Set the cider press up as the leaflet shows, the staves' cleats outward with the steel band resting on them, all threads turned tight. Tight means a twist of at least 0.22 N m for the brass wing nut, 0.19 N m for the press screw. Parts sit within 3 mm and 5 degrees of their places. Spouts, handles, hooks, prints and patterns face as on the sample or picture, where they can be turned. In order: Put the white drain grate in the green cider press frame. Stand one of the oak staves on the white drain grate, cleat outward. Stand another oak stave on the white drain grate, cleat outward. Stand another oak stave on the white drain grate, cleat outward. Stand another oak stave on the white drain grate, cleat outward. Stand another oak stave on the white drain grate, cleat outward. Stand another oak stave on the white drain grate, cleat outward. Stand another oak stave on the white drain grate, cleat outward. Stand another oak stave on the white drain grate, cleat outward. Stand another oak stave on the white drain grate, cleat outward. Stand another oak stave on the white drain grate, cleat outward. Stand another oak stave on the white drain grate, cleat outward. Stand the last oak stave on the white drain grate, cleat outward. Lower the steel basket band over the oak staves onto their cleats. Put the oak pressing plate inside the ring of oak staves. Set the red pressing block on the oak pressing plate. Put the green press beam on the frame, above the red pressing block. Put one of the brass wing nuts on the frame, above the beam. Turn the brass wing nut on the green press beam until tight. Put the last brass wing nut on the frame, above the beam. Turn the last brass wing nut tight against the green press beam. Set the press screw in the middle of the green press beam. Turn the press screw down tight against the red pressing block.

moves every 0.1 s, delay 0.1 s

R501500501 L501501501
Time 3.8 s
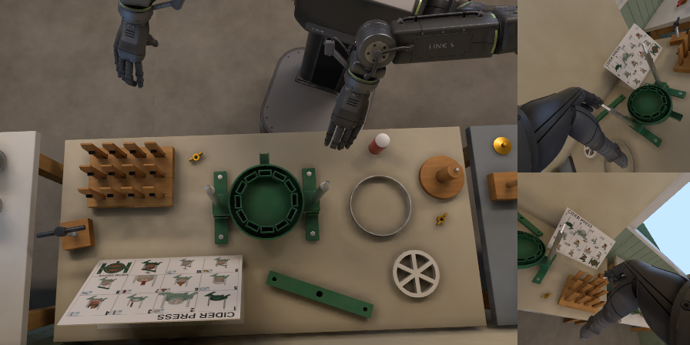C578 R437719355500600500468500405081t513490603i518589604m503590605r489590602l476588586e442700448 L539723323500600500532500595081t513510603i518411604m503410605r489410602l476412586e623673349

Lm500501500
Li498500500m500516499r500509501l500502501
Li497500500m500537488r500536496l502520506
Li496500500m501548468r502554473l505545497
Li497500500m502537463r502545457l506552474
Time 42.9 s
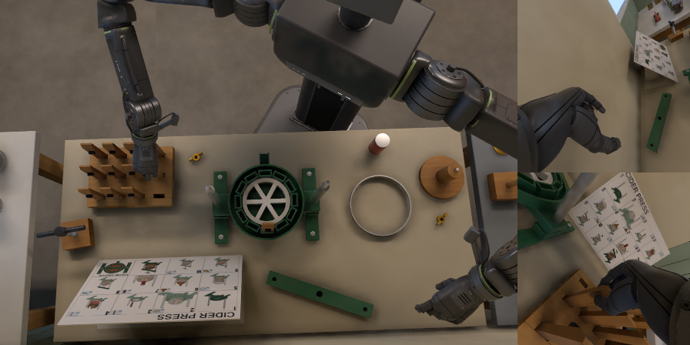C578 R424794314479598498510500400007t514533603i519553604m503552603r491533555l482533550e420712401 L583724233492599494576511564032t513491604i513430606m505464562r491466556l482468550e655711298

R500488501
R501475500
R502464500
R507460500500496500500
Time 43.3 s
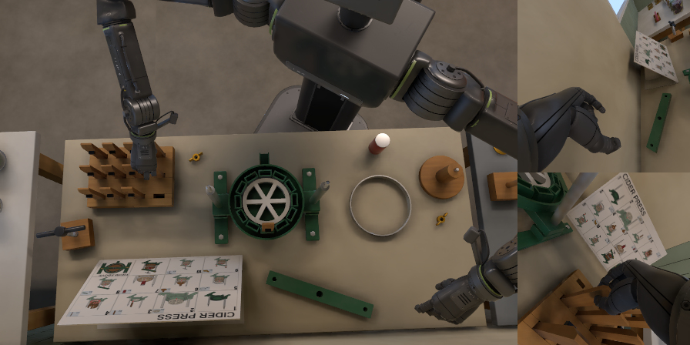C578 R424788314479598498510500400007t514533603i519553604m503552603r491533555l482533550e421711403 L583724233492599494576510564032t513491604i513430606m505464562r491466556l482468550e655711298

R521458499500485500500
R538458497500471500500
R557459496500460500500
R569460494500453500500
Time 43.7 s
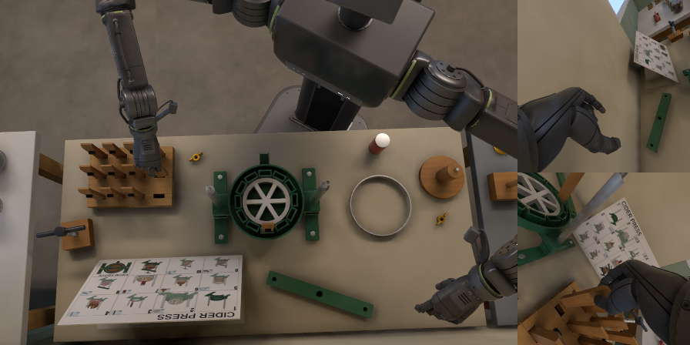C578 R434774313479598493534501406007t514533603i519553604m503551603r491533555l482533550e421708407 L583724233492599494576510564032t513491604i513430606m505464562r491466556l482468550e655711298

R577463493500450500500e495485478
R581467492500449499500e493481466
R583471491500449499500
R585474489500449499500
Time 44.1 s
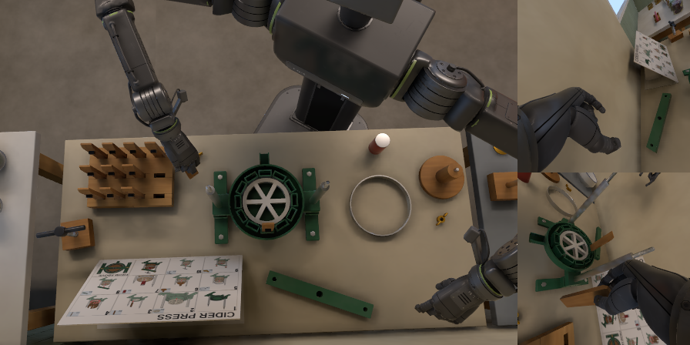C578 R459763311485597483578501438007t514533603i519553604m503551603r491533555l482533550e420703397 L583725233492599493576510564032t513491604i513430606m505464562r491466556l482468550e655711298

R586479486500449499500
R586484483500450499500e506485415
R586491479500454499500e515488407
R586497475500461499500e525493404
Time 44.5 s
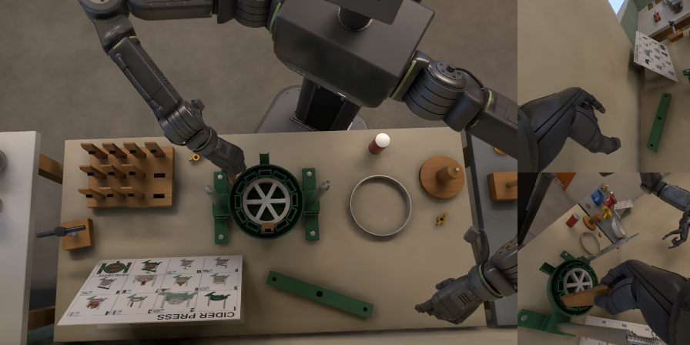C578 R487756305496598478599502488007t514533603i519553604m503551603r491533555l482533550e421697372 L583724233492599493576510564032t513491604i513430606m505464562r491466556l482468550e654711298

R585504472500474499500e535495407
R582511471e540497416
R572517474e541500430
R558522480e536505446
